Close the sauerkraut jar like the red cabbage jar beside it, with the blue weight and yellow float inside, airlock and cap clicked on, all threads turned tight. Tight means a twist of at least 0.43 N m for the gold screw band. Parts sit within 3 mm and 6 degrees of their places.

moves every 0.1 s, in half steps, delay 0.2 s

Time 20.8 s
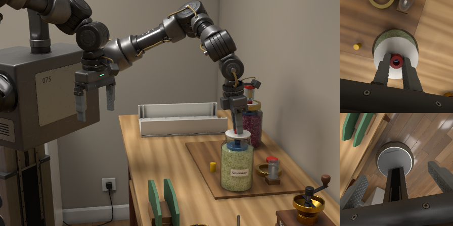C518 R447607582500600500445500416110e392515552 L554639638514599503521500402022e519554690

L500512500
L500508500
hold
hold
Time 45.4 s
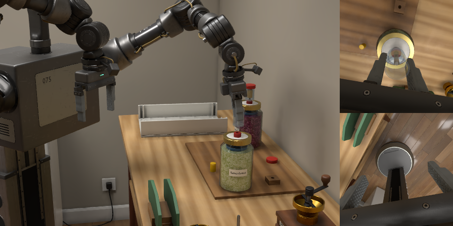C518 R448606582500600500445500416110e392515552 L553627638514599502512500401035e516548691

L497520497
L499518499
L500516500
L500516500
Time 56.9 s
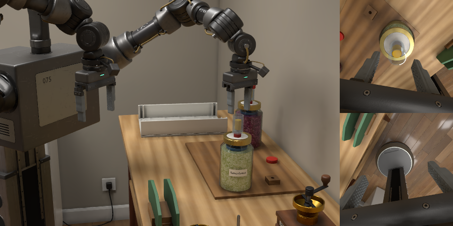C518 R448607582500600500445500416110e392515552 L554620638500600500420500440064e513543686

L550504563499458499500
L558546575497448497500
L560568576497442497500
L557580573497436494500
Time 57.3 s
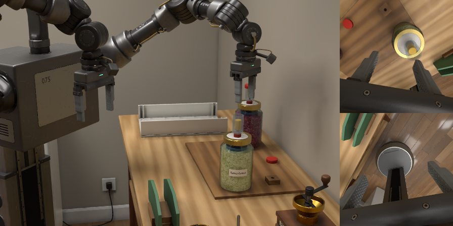C518 R447606582500600500445500416110e392515552 L561615647502600499437500422064e512542690

L553582569499432493500
L548584565499430493500
L548584562500430494500
L548588562500432494500
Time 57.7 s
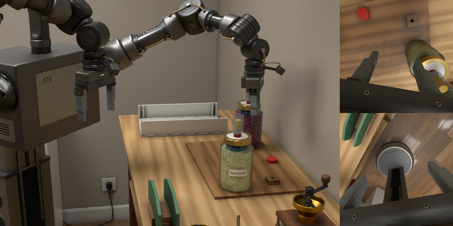C518 R448606583500600500445500416110e392515552 L572631662506600499478500402064e520553701

L550590563501432493500
L548590562501436493500
L546588559503440494500
L546590556501444496500
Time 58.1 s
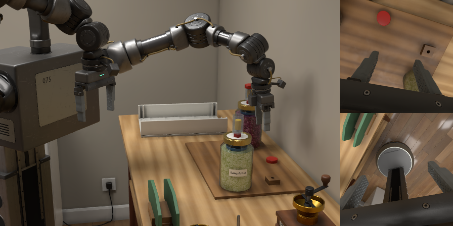C518 R448607582500600500445500416110e392515552 L582649675510600503526500403064e525566707

L544594552501452496500
L534588542501464496500
L521572527503478497500
L510546513501488499500
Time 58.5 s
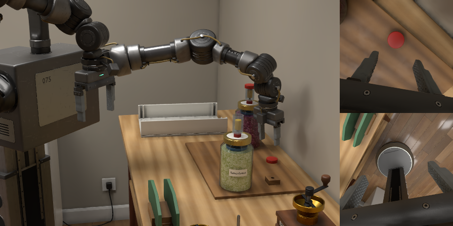C518 R447607582500600500445500416110e392515552 L591668687510599508559500420064e529581706

L503520503
hold
hold
L500498500
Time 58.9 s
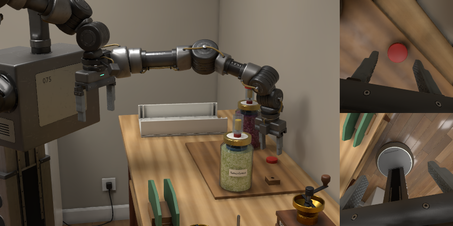C518 R448607582500600500445500416110e392515552 L593677689510599509566500425064e530589703

hold
hold
hold
L499498499
hold
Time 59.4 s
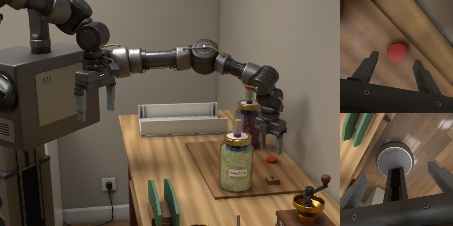C518 R448607582500600500445500416110e392515552 L593676689510599509566500424064e530589703

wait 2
L501512499
L503526500
L504536501e501538490
L506538503e501542490
Re500498500 L504536504e501536493
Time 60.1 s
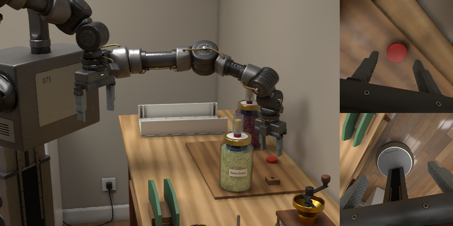C518 R447606582500600500445500416110e392515552 L593679689510599509565500424064e530591702

L503524503e500520492
L501512501e500510494
Le500506497
hold
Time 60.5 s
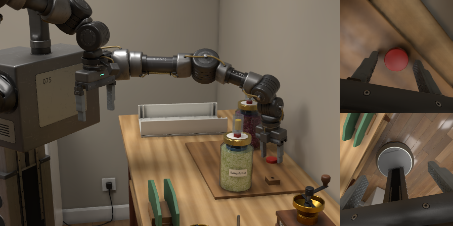C518 R448606582500600500445500416110e392515552 L594685690510599509566500424064e530598700

L499500499500500500467
hold
hold
hold
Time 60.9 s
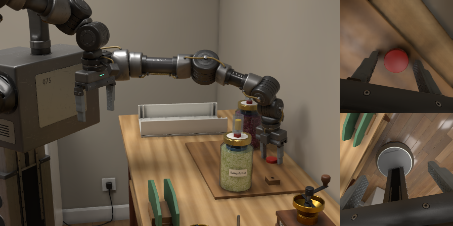C518 R448607582500600500445500416110e391515552 L594686690510599509566500424064e530598699

hold
hold
L500496500
L499478499
L494456494
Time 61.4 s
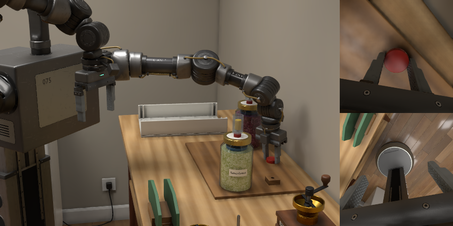C518 R448607582500600500445500416110e391515552 L594686690510599509566500424042e530598700

L486428483
L474412475
L466402463
L462404456500500500500
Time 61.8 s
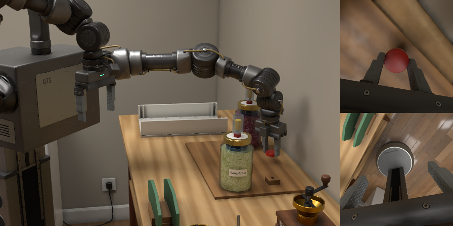C518 R448607582500600500445500416110e391515552 L592676687511599509566500424042e530593702

L459410451e489430503
L457412446e486424492
L453414442e483422480
L453416442e479426476
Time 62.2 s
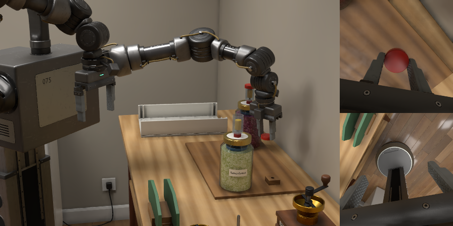C518 R448606582500600500445500416110e391515552 L585657678511599509565500424042e528579706

L450416439e474424472
L450418439e472426466
L450420437e466426461
L452424438e464434456
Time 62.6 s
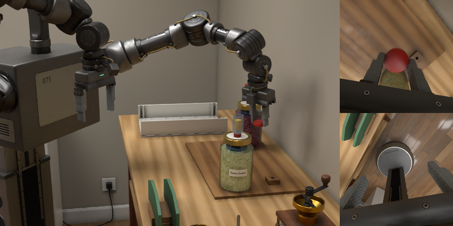C518 R448606582500600500445500416110e392515552 L575640666511599509566500424042e524563702

L449424435e460434455
L447428437e462444456
L446432432e459448451
L444442431e457454449
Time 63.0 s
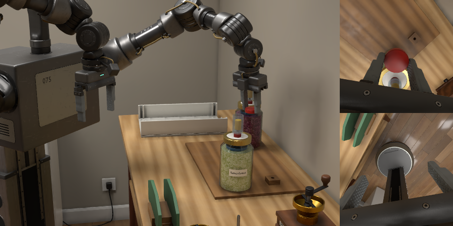C518 R448606582500600500445500416110e392515552 L565624653511599509566500424042e517549693

L452468438e469470458
L462498451
L477528472
L491542489
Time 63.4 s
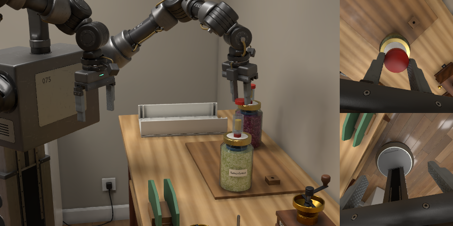C518 R447606582500600500445500416110e392515552 L555615640511599510566500424042e509540683

L499532499
hold
hold
hold
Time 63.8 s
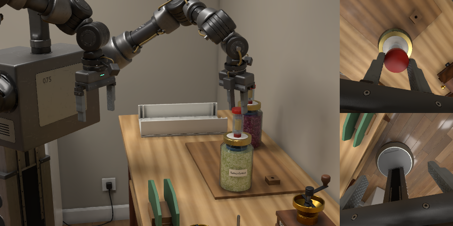C518 R448607583500600500445500416110e392515552 L553621638510599509566500424042e511542682

hold
L503508500
L503518500
L500522500
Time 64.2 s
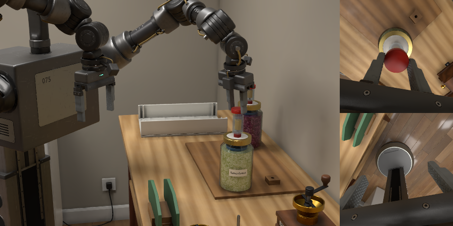C518 R447607582500600500445500416110e392515552 L553621637511599509565500424042e511542682

L499518499
L499518499
L500520500
L499524501
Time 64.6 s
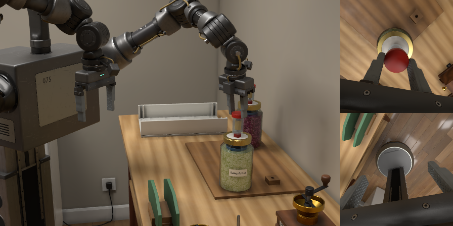C518 R448607582500600500445500416110e392515552 L553624637511599509566500424042e512544683

L501532501
L501532501
hold
hold
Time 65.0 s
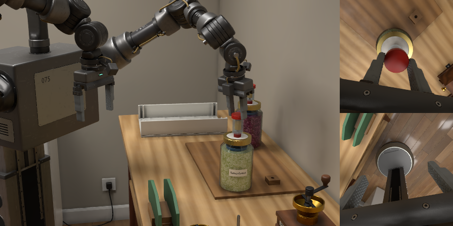C518 R447606583500600500445500416110e392515552 L553626637512599509566499424042e513545683

L501522501
L500512500
L500504500
L500496500
L500494500
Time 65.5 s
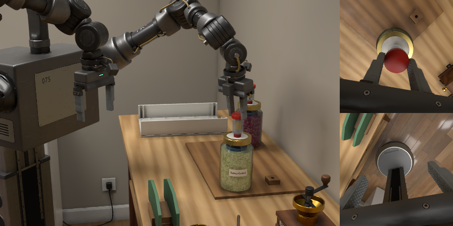C518 R447607582500600500445500416110e392515552 L553626637511599509566500424042e513545683

hold
hold
L497498500 B500500500
hold
hold
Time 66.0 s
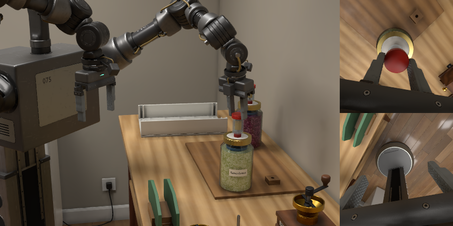C518 R448606582500600500445500416110e392515552 L553626637511599509565500424042e513545683

hold
L500500500500500500500
hold
hold
hold
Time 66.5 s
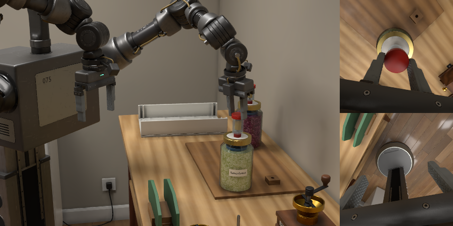C518 R448606582500600500445500416110e392515552 L553626637511599509565500424042e513545683

L500500500500500500516
hold
hold
hold
L500496500
